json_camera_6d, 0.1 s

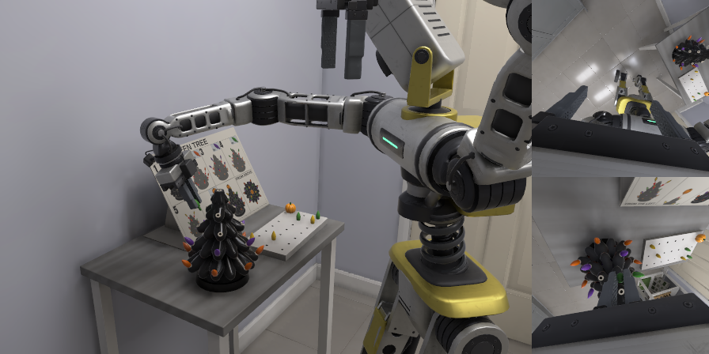R -182 63 1227, 38 83 41, 32 -53 78, 12. L 104 -158 677, 0 94 33, -14 -33 93, 110. Base. Camera 669, 0 -94 -34
{"right": {"position": [-0.182, 0.063, 1.227], "rotation": [-0.866, 0.170, 0.470, 0.319, -0.534, 0.783], "gripper": 0.012}, "left": {"position": [0.104, -0.158, 0.677], "rotation": [-0.990, 0.049, -0.132, -0.141, -0.331, 0.933], "gripper": 0.110}, "base": [0.000, 0.000, 0.000]}

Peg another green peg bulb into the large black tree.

{"right": {"position": [-0.194, 0.078, 1.195], "rotation": [-0.858, 0.205, 0.471, 0.299, -0.546, 0.782], "gripper": 0.000}, "left": {"position": [0.104, -0.158, 0.677], "rotation": [-0.990, 0.050, -0.132, -0.141, -0.332, 0.933], "gripper": 0.110}, "base": [0.000, 0.000, 0.000]}
